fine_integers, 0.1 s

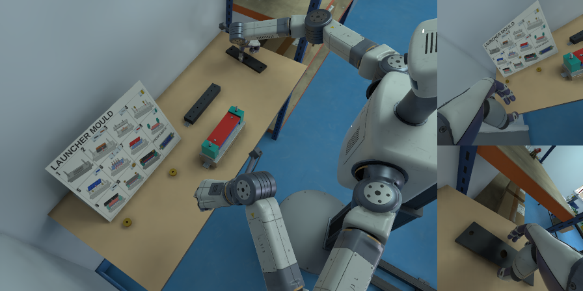R 616 -502 33, 0 0 -100, -34 -94 0, 70, tips 15 4 125, 24 89 126, 7 89 126, -10 40 66, -21 40 59. L 449 320 243, -1 0 -100, -100 -9 1, 23, tips 14 -28 125, 24 -65 125, 6 -66 126, -10 -40 66, -22 -39 60. Base. Camera 324 591 1045, 19 -48 -86, -93 -37 0
61606,-50171,3262,-30916,5467,31,6962,1493,447,12453,2390,8878,12568,675,8940,12574,-1023,4003,6606,-2128,3952,5941,44905,31974,24330,23155,-21181,-105,2267,1449,-2780,12462,2375,-6503,12500,589,-6591,12566,-999,-3986,6598,-2154,-3910,5953,0,0,0

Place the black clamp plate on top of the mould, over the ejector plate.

61700,-50135,1962,-30943,5327,23,7000,1495,418,12451,2387,8896,12567,672,8957,12576,-1029,3993,6600,-2095,3957,5950,44977,31966,24326,23147,-21181,-106,2289,1463,-2727,12381,2377,-6498,12502,587,-6627,12489,-1001,-3989,6582,-2109,-3924,5888,4,-1,0
